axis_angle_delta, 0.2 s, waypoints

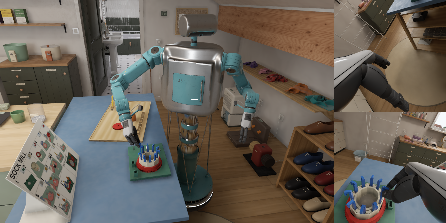R 566 -131 138, -7 45 -89, 97 24 5, 0, tips 17 38 124, 17 53 126, 7 45 63. L 192 365 90, -14 -3 -99, -99 -5 14, 96, tips 15 12 123, 21 -106 124, 4 -106 125. Base. Camera 1375 311 794, -84 -30 -45, -34 94 1

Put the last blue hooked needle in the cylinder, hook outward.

right position: -0.1 -0.1 0.0; rotation: 0.00 0.00 1.00 0.5; thumb: 0.2 1.2 -0.4; index: 0.2 -1.3 -0.6; middle: 0.0 0.0 0.0
base: 0.0 0.0 0.0
